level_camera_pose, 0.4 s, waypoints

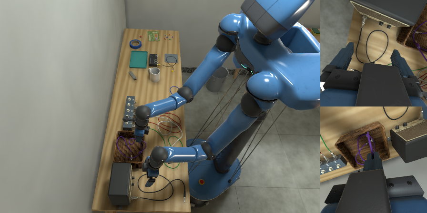R -64 1132 659, -11 99 -9, -15 -11 -98, 4. L -11 1165 468, -24 97 -4, -15 0 99, 94. Base. Camera 1373, 4 78 62, 100 -5 0
R484783415489599491485489402004 L497791367476597496485500599094 B500500500

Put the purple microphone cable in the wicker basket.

R471812428485598491499490400000
